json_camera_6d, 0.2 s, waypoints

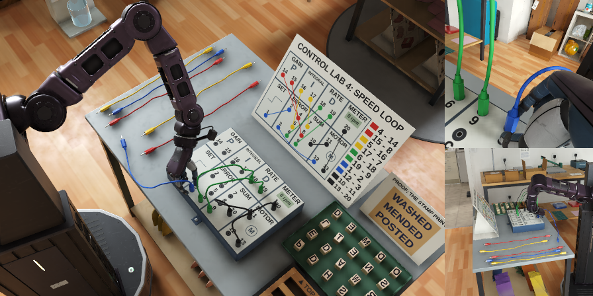R -87 106 1235, 32 77 54, -66 60 -45, 12, tips 14 23 104, 13 59 106, 6 37 58, -8 35 49, -19 34 45. Base. Camera 1170, 1 -53 -85
{"arm": {"position": [-0.087, 0.106, 1.235], "rotation": [0.675, 0.214, -0.706, -0.663, 0.596, -0.453], "gripper": 0.012, "thumb": [0.014, 0.023, 0.104], "index": [0.013, 0.059, 0.106], "middle": [0.006, 0.037, 0.058], "ring": [-0.008, 0.035, 0.049], "little": [-0.019, 0.034, 0.045]}, "base": [0.000, 0.000, 0.000]}

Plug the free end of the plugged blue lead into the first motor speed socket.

{"arm": {"position": [-0.090, 0.096, 1.227], "rotation": [0.676, 0.208, -0.707, -0.659, 0.599, -0.455], "gripper": 0.015, "thumb": [0.013, 0.021, 0.104], "index": [0.013, 0.058, 0.106], "middle": [0.006, 0.036, 0.059], "ring": [-0.008, 0.034, 0.054], "little": [-0.018, 0.033, 0.048]}, "base": [0.000, 0.000, 0.001]}
